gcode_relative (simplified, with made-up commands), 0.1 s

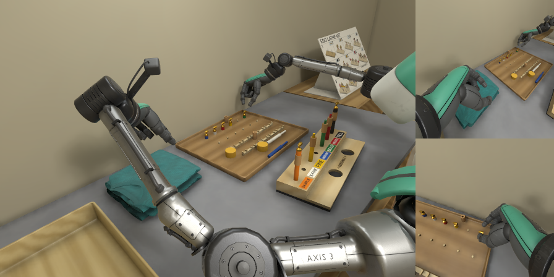R 795 -178 75, -3 51 -86, 100 4 -1, 9, tips 15 29 125, 15 63 125, 6 44 74, -10 40 66, -22 39 60. L 610 337 194, -20 -53 -82, -94 35 0, 14, tips 15 -27 124, 15 -67 126, 6 -44 74, -10 -40 66, -21 -40 59. Base. Camera 121 638 489, 66 -58 -48, -68 -73 -7

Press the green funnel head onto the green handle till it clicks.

T1 G91 G1 X1.2 Y0.2 Z-4.9 A-0.3 B-0.3 C-0.5 S8.7
T2 G91 G1 X0.0 Y0.0 Z0.0 A0.0 B0.0 C0.0 S13.3
